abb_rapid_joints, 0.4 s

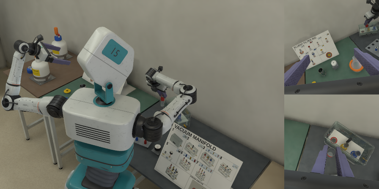R joints 94 22 -98 82 -116 79 84, 637 -140 207, 48 -17 -86, -34 -94 0, 23. L joints 8 74 51 110 -74 92 -21, 410 414 506, 74 -43 -51, -59 -78 -20, 128. Torso joints 400. Base. Camera -985 -523 1416, 77 25 -59, 32 -95 2
T_ROB_R: MoveAbsJ [93.8,22.5,-98.3,82.2,-116.3,79.1,83.7], vmax, fine, tool0;
T_ROB_R: g_MoveTo 22.9;
T_ROB_L: MoveAbsJ [8.5,73.8,50.9,110.0,-74.2,92.5,-20.5], vmax, fine, tool0;
T_ROB_L: g_MoveTo 128.0;
Set_torso [400.4];
Set_base [0.0,0.0,0.0];

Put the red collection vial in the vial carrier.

T_ROB_R: MoveAbsJ [93.9,12.1,-97.3,57.6,-114.4,83.2,84.6], vmax, fine, tool0;
T_ROB_R: g_MoveTo 17.0;
T_ROB_L: MoveAbsJ [8.5,73.7,50.8,110.0,-74.2,92.5,-20.6], vmax, fine, tool0;
